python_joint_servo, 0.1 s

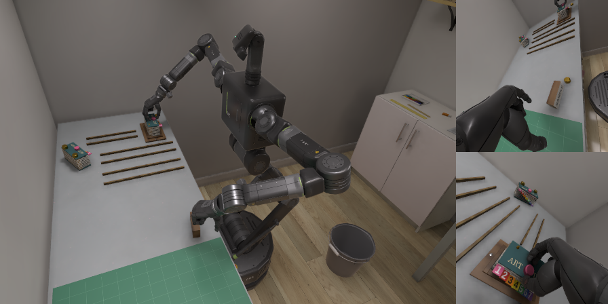R joints 26 105 -58 116 62 -23 38, 344 -478 916, -1 0 -100, 100 -1 -1, 29, tips 15 25 124, 24 69 125, 7 69 125, -10 40 66, -21 39 60. L joints 43 100 -59 118 115 -42 -44, 327 377 967, 0 0 -100, -64 77 0, 52, tips 15 -1 124, 15 -93 125, 6 -44 74, -9 -40 66, -21 -39 60. Torso joints 337. Base. Camera 567 1019 1811, -34 -72 -61, -92 39 6
right.servo_j([0.457, 1.825, -1.010, 2.027, 1.083, -0.395, 0.671])
right.gripper.move(0.029)
right.move_thumb(0.015, 0.025, 0.124)
right.move_index(0.024, 0.069, 0.125)
right.move_middle(0.007, 0.069, 0.125)
right.move_ring(-0.010, 0.040, 0.066)
right.move_little(-0.021, 0.039, 0.060)
left.servo_j([0.753, 1.744, -1.026, 2.062, 2.004, -0.737, -0.769])
left.gripper.move(0.052)
left.move_thumb(0.015, -0.001, 0.124)
left.move_index(0.015, -0.093, 0.125)
left.move_middle(0.006, -0.044, 0.074)
left.move_ring(-0.009, -0.040, 0.066)
left.move_little(-0.021, -0.039, 0.060)
torso.move(0.337)
base.move(0.000, 0.000, 0.000)

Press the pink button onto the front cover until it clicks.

right.servo_j([0.457, 1.823, -1.013, 2.027, 1.080, -0.395, 0.672])
right.move_thumb(0.015, 0.026, 0.124)
right.move_index(0.024, 0.068, 0.125)
right.move_middle(0.006, 0.068, 0.125)
left.servo_j([0.753, 1.744, -1.025, 2.062, 2.004, -0.737, -0.769])
left.move_thumb(0.015, 0.000, 0.124)
